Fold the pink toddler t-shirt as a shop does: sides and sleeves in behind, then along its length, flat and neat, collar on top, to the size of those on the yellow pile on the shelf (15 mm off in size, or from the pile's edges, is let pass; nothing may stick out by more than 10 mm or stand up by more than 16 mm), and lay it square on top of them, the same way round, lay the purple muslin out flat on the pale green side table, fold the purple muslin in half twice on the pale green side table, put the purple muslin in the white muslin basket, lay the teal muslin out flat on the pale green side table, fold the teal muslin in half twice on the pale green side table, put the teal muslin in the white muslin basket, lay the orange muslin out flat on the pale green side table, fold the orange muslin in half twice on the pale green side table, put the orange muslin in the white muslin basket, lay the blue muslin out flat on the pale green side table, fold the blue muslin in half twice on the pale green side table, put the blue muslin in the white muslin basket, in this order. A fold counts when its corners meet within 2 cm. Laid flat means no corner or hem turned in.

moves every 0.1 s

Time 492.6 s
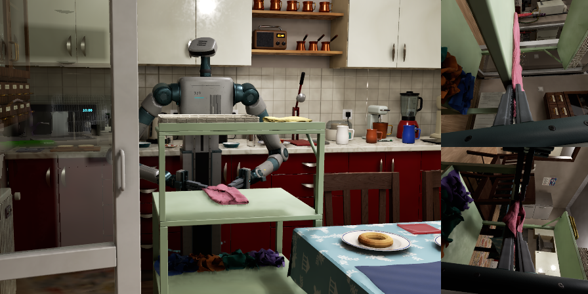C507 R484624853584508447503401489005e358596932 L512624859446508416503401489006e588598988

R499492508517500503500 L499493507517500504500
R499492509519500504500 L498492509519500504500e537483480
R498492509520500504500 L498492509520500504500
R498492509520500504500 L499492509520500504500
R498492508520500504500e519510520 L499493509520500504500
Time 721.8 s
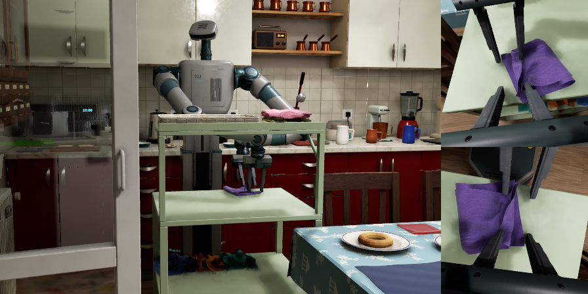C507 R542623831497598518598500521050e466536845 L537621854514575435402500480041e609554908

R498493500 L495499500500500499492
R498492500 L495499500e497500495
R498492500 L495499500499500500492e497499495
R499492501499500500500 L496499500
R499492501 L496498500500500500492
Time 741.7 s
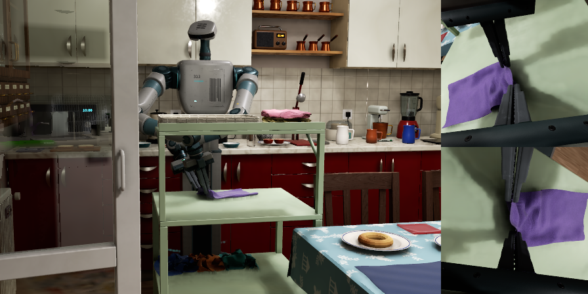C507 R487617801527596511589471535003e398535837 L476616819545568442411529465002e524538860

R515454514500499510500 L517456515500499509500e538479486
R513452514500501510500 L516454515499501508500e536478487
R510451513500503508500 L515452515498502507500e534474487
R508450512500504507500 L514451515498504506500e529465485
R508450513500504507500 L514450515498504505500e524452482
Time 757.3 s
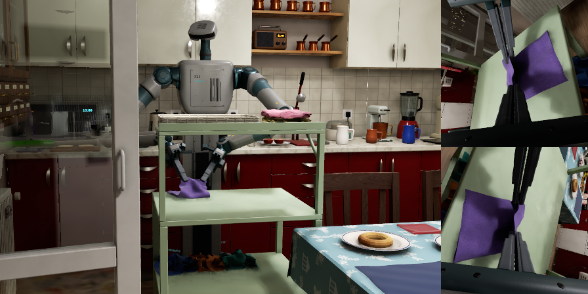C507 R461609817546570445527430434003e355562892 L479610824460555426474570566002e583536869

R491507514495501499500e521540567 L493506515495500498500
R490507514495501499500e521534563 L493507515495500498500
R491507514495501499500e520528558 L494507514495500498500
R492507514495501499500e519522553 L494507514495500498500
R492507514495501499500e515516546 L494507514
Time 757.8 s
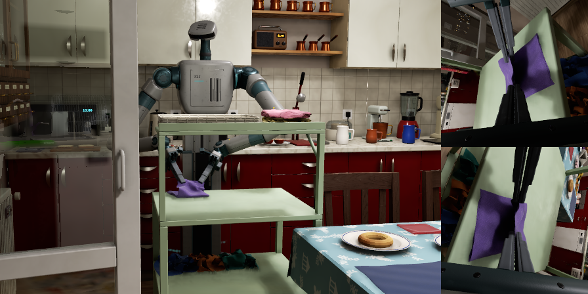C507 R457612822546565440525426438003e362575917 L476613830461551423476575562002e579543871

R492507514496500499500e510510540 L493508515496499499500
R493508515496500498500e506506535 L493509515496499499500
R494508515496500498500e504503532 L493509515496499498500
R494508514496500498500e502501530 L493509515496499498500
R494507514496499499500e501499527 L494508515496499498500
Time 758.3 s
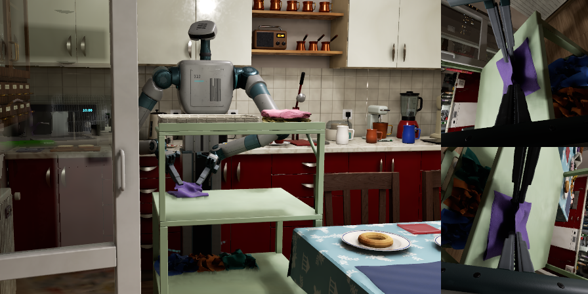C507 R454616828548561437523422442003e365578932 L473617835463548420477578558002e574549874

R495505511497499499500e500499520 L496507512
hold
hold
hold
L500499501
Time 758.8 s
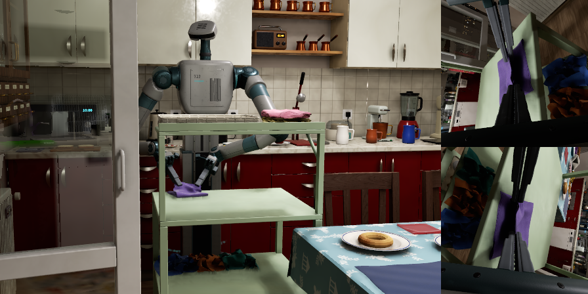C507 R453617830549559436523421444003e365578937 L472618837464546419477580556002e572553875

hold
hold
hold
R500499501500500500515
hold
hold
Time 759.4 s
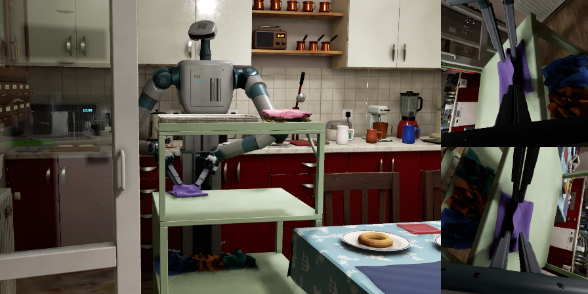C507 R453617830549560436523421444018e365578937 L472618837464546419477580556002e572553875

R501499501
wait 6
R501497500500494499506e489493489 L501497500
R502496498500489497500e477485477 L502495499
R502494496501484496500e464475463 L502493498
R502494496501483495500e457467452 L502492497
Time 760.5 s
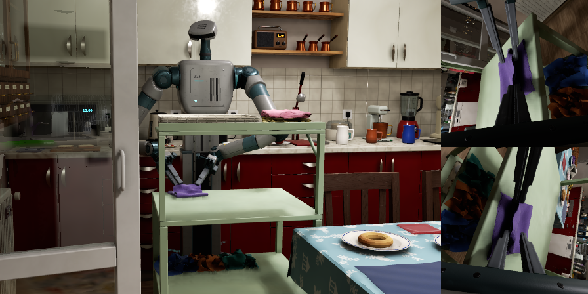C507 R453616829556558441526420446024e359574932 L472617837464546419477580556002e572552875

R501492495501482495500e455460445 L502492497
R501493496502482495500 L502492497
R501492496502482495500 L502492498
R501493497502482495500 L502492498
R500494497502483495500 L502493498
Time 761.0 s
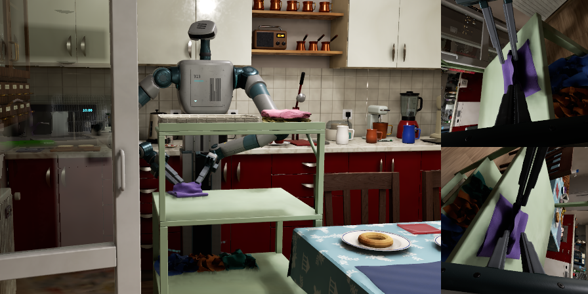C507 R454614827573555458534419452024e343558910 L473614836464547419477580556002e573550874

R498495497502485496500e483458448 L502494498
R497496496501485496500e493475464 L502495499
R498496497501484496500e503494480 L502495499
R501495497501483495500e510507489 L502495500
R503493498501482494500 L502495499
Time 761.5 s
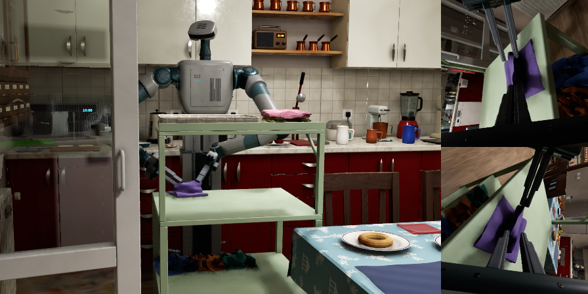C507 R453613825582552477539418458024e340548896 L473612835464547419477580556002e574549873

R503493498501482494500 L502495499
R502494498501482494500 L502495499
R502495498502482495500 L502495499
R502495498502482495500 L502495499499500500500
R502494497501482495500 L502495499
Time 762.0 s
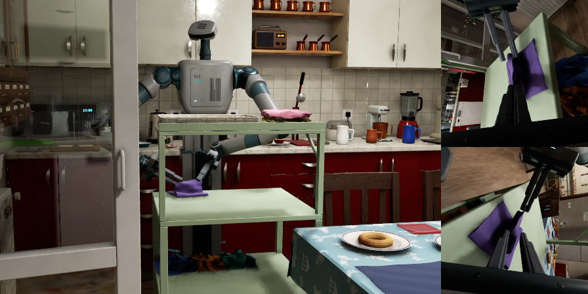C507 R454611824589545499542416466024e347554891 L474611834464546419477580556002e575548873

R502495498501482495500 L501495499
R501495498501482495500 L501495499
R501496498502482496500 L501495499
R501495498502483495500 L502495499
R501495497501483496500 L502495499
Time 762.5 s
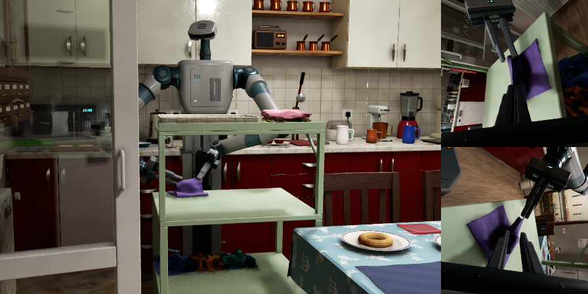C507 R454610822590538522543413475024e357557880 L474609833464546419477580555002e575547872

R501496498501485496500
hold
R501498501
hold
hold
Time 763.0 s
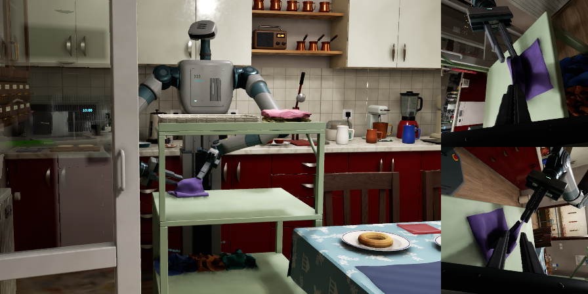C507 R454609822587534534543412480024e364557873 L474608833464546419477580555002e576546872

hold
R501499501500500500538
hold
hold
hold
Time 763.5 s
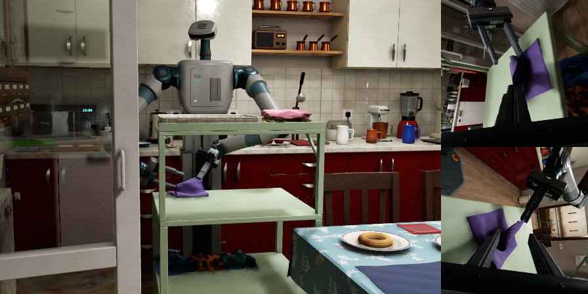C507 R454609822587534535543412480062e364557873 L474608833464546419477580555002e576546872

hold
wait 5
R504501501
R507502501
R510504502
R510504502
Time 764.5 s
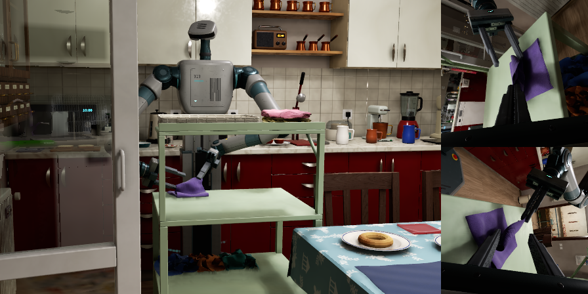C507 R456610822587534535543412480062e365558873 L474608833464546419477580555002e576546872

R509503499e511507497
R507501495e512506495 Le499497497
R506500491e514505493
R505499490e514503492
R506499490e515503492
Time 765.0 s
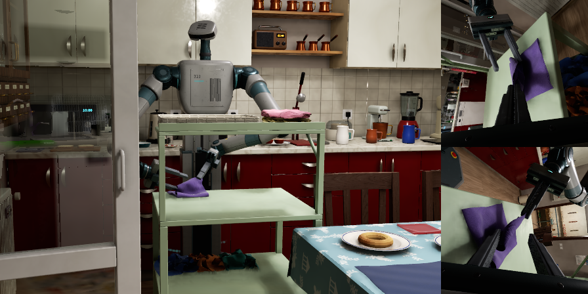C507 R459611819587534535543412480062e369560871 L474608833464546419477580555002e575546872

R505499490e514503492
R505499491e514503492
R505499491e514503492
R504498492e513502493
R504498492e513502493
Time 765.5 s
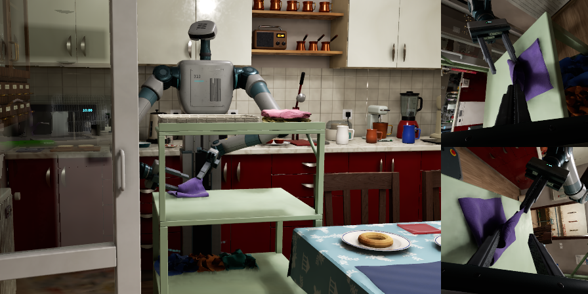C507 R460611815587534535543412480062e374561869 L474608833464546419477580555002e575546872

R504498492e513502493
R504499492e513502493 L501499501
R504499495
hold
hold
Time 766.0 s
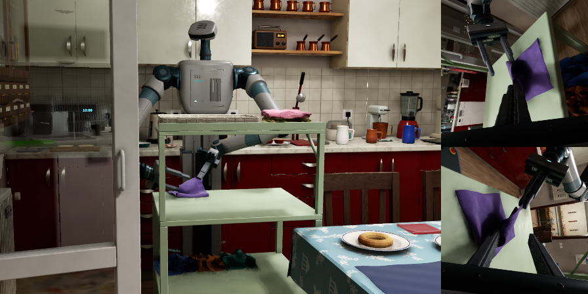C507 R462611812587534535543412480062e378562867 L474608833464546419477580555002e575546872

hold
R500498501
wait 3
R502500499
R503501498e512504497
R505501496e516505497
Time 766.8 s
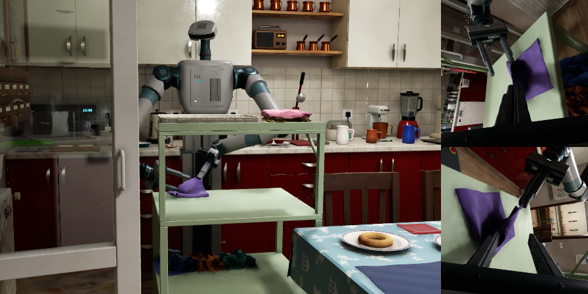C507 R462611812587534535543412480062e379562866 L474608833464546419477580555002e575546872

R505501495e516505496
R504500494e516504495
R504499494e514503495
Re511502496
hold
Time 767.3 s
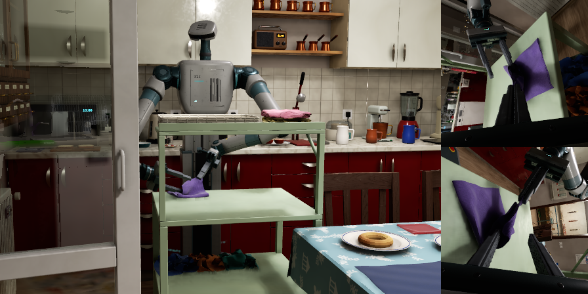C507 R463611809587534535543412480062e384564866 L474608833464546419477580555002e575546872

R501499500
hold
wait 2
R500502506500500500492
R499504510
R499504510
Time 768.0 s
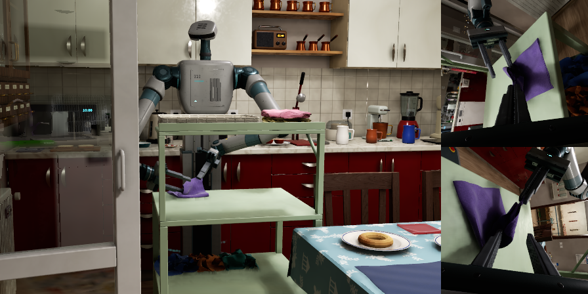C507 R463612810587534535543412480054e384565866 L474608833464546419477580555002e575546872

R500502506499500500492
R500500503
R501499501500500501492
hold
R501498501500500500492
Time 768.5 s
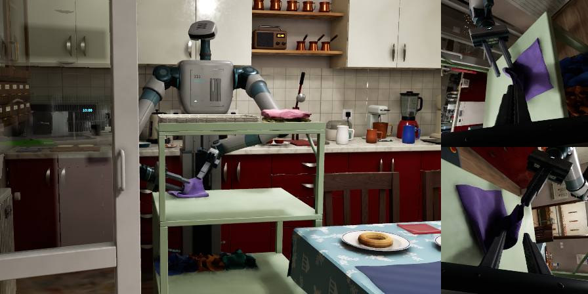C507 R463613811587535535543412480038e383565867 L474608833464546419477580555002e575546872

hold
R500499502500500500492
hold
hold
R501499501
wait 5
R501498505499500500508
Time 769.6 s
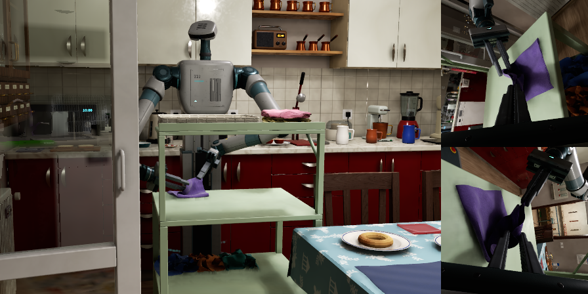C507 R463613811587535535543412480022e383565867 L474608833464546419477580555002e575546872

R501498508
R502498508500500499500
R504498507
R506499505
R507499504500500500500
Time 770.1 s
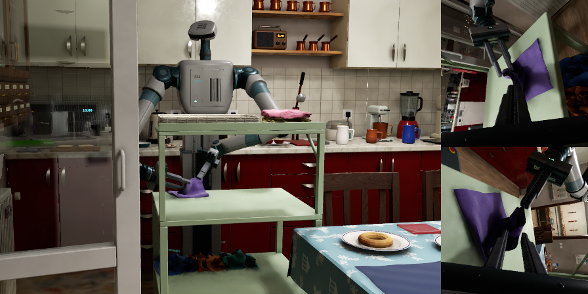C507 R464613813587534535542412480030e382566869 L474608833464546419477580555002e575546872

hold
hold
hold
hold
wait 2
R501500502500500500492
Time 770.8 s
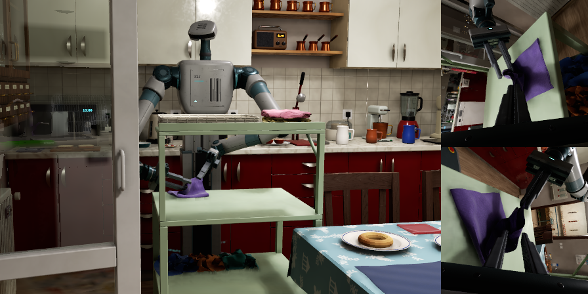C507 R465613814587534535542412480030e382567869 L474608833464546419477580555002e575546872

R500500502
R500500502500500500492
hold
R500499501500500500494
hold
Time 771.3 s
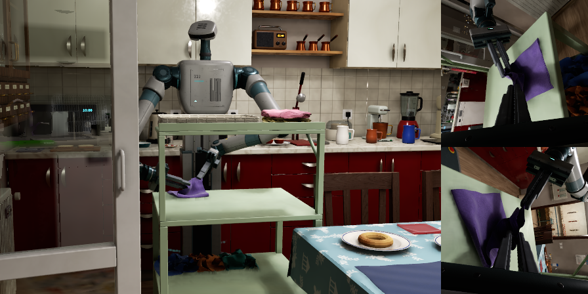C507 R464613814587534535542412480012e382567870 L474608833464546419477580555002e575546872

hold
hold
R501499501500500501495
hold
R501499501499500500497
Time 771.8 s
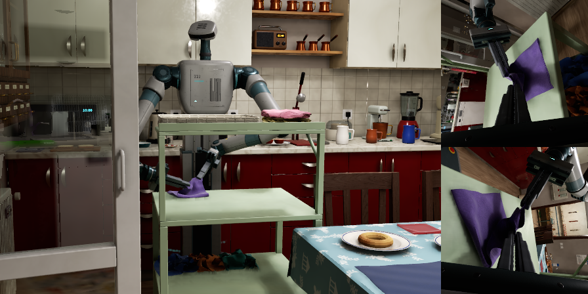C507 R464613814587534535543412480002e382567869 L474608833464546419477580555002e575546872

hold
hold
R501499502500500500500
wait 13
R496497502500501500500
R492496504500503500500
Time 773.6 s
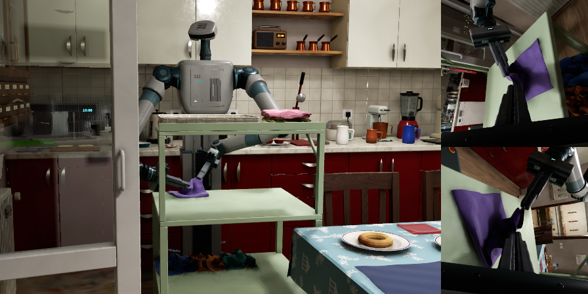C507 R464613814587534534542412480002e382567870 L474608833464546419477580555002e575546872

R488495505500504500500
R487494506500504500500
R487494506500504500500
R488494506500504500500
R488495507500505500500
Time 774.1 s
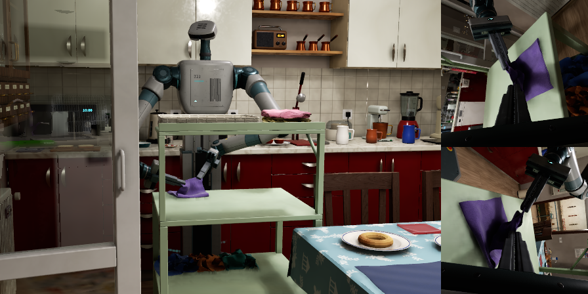C507 R459611816589535529541412477002e375567875 L474608833464546419477580555002e575546872

R487495506500505500500
R487495506500505500500
R487495506500504500500
R487496507500505500500
R488496507500506500500
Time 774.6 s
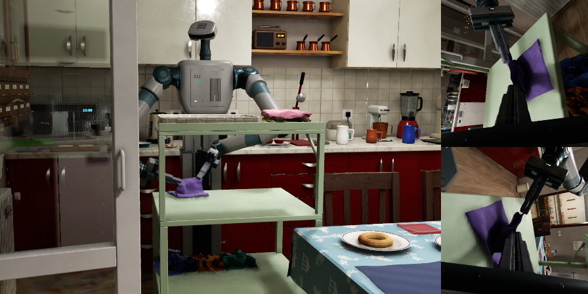C507 R454610818591535523540412474002e368567882 L474608833463546419477580555002e575546872

R487497507500507500500
R488497507500507500500
R487497507500507500500
R487497507500507500500
R489497505
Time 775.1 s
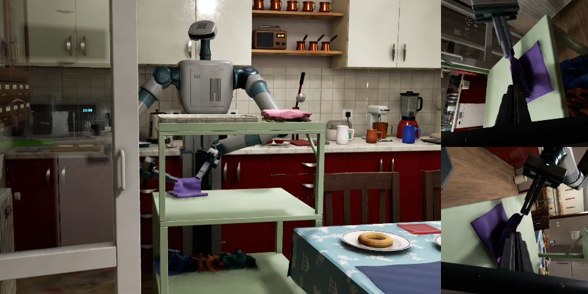C507 R450609821593534514537412470002e362567890 L473608833462545419477580555002e575546871

hold
hold
hold
hold
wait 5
R497500502 L506501502501497498500
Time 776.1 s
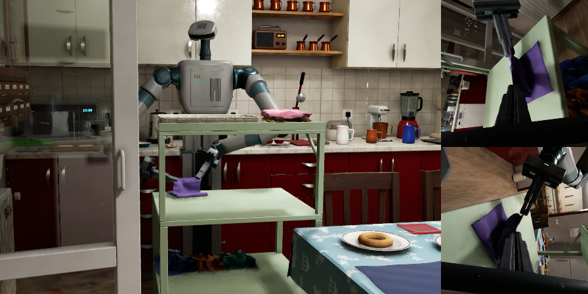C507 R450609822593534512536412470002e361567893 L473608833462545419477580555002e575546871

R498501505 L505503504502496498500
R496503508500501501500 L503506506
R493505509500503501500 L501508507501497498500
R491507510500505501500 L499510508
R490508510500506501500 L499511509
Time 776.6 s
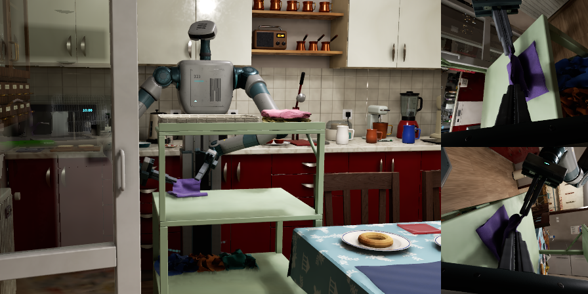C507 R449611825593534509535412468002e359567896 L472611834465547419477579556002e573548872

R490508509500506500500 L498512509
R491508509500506500500 L499512508
R491508508 L499512507
R492508508 L500512506499499499500e493508504
R493508507 L501512506498499498500e493507503
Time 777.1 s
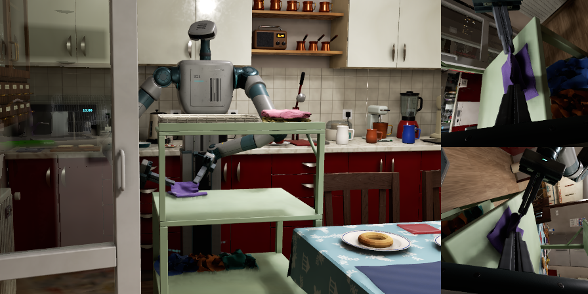C507 R446615828594534503533412466002e356568904 L470615837464546419477580556002e570552874

R494508507 L502512506498499498500
R494508506 L502512505498499498500
R494507506 L502511505498499499500
R494505504 L502508504
hold
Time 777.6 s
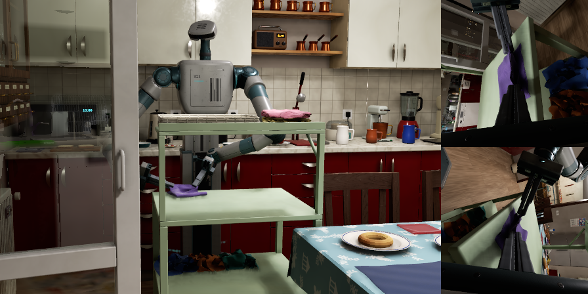C507 R445618830594534503533412466002e356569906 L469619839464544418478582553002e568555876

hold
hold
R497499501
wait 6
R498499503
R498499505 L504501500
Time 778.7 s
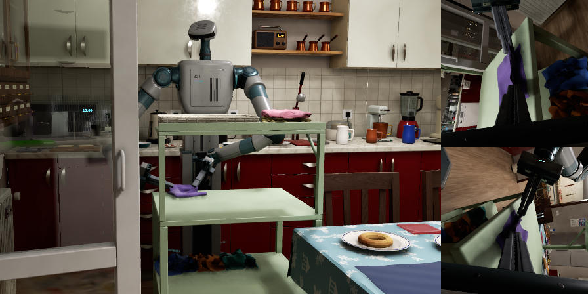C507 R445618831594534503533412466002e356569906 L468619839464544418478582553002e568555876

R499499507 L503501500
R499499507 L502501500
R499499506
hold
L503500500500499499500
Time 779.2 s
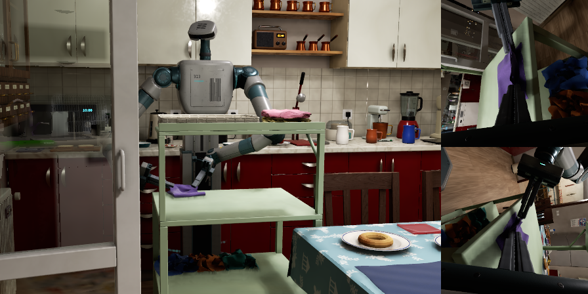C507 R445618833594534503533412466002e356569908 L468620838465545418479582554002e567555876

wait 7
R499502502
R499504502
R499504502
hold
hold
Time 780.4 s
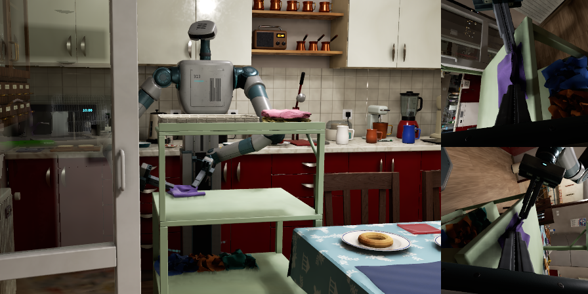C507 R445619833594534503533412466002e356569908 L468620838465545418479582554002e567555876

hold
R500497501499499500511
R500496500
R501496500
R502497500500500501500
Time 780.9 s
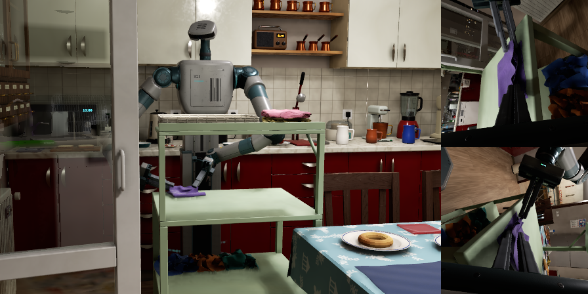C507 R445619833594534503533412467013e356569908 L469620838466545418479582553002e567555876

hold
hold
R501499501500500500500
hold
hold
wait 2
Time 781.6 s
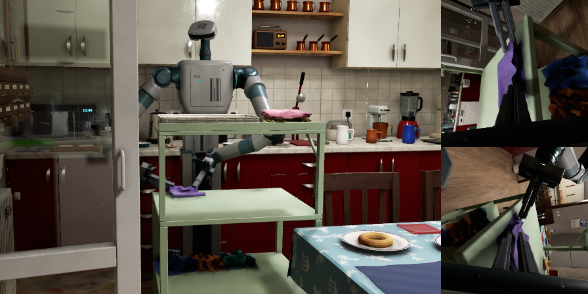C507 R445619833594535503534412467013e356569907 L469620838466545418479582553002e567556876

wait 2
R495499501
R491498501
R486498501
R485498500
R485499500500501499500
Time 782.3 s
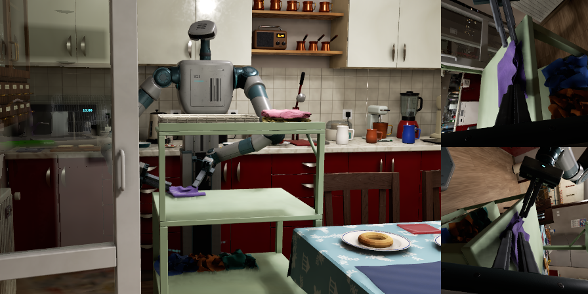C507 R441618832594535503534412467013e354568908 L469620838466545418479582553002e567556876

R485498500
R487496501
R489492500500500500500
R491489500
R492488499
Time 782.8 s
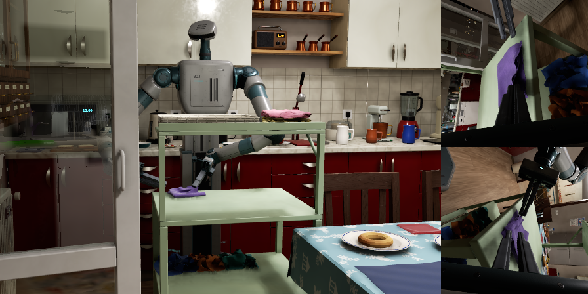C507 R435616832594534502533412466013e352566909 L469620838466545418479582553002e567555876

R492488499
R492489500
R494492500
R497495501
hold
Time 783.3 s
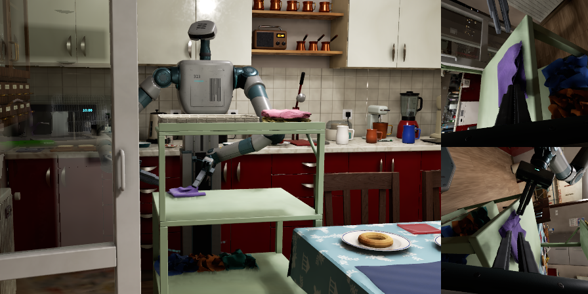C507 R433613832594534502533412466013e350564909 L469620838466545418479582553002e567555876

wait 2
L500500501
L500501502
L500502502
L501501501
hold
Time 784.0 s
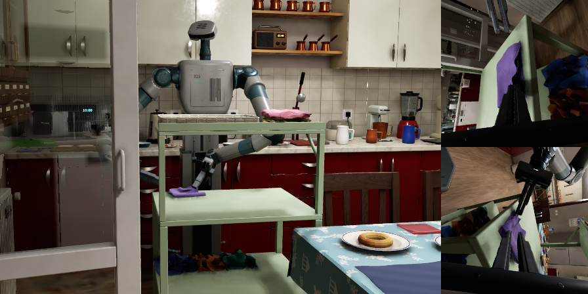C507 R433613832594534503533412466013e349564909 L469621838466545418479582553002e567556876

hold
L501497499500500500511
L502495498
hold
hold
L501498500
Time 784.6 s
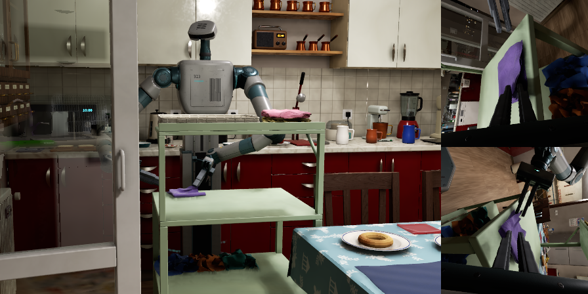C507 R433613832594534503533412466013e350564909 L469620838466545418479582554013e568555876

hold
hold
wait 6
R501496501498500505500 L502499506
R501493501496501510500 L504499511e502502502
R500489501494501515500 L506500516e503503504
